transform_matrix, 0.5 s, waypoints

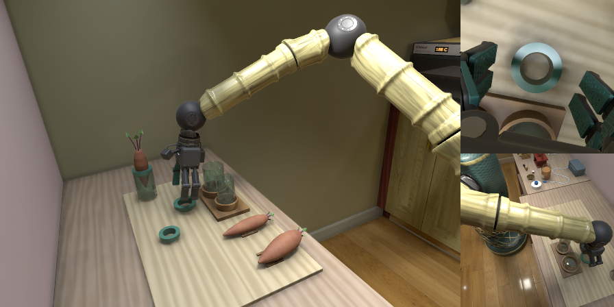R 857 -314 72, 18 12 -98, 55 -84 0, 94. Camera 536 457 532, 20 -90 -39, -98 -18 -7
matrix: 0.816 0.549 0.180 0.857 0.537 -0.836 0.116 -0.314 0.215 0.002 -0.977 0.072; gripper: 0.094

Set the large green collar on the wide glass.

matrix: 0.818 0.549 0.172 0.870 0.537 -0.836 0.114 -0.307 0.206 -0.001 -0.978 0.039; gripper: 0.091
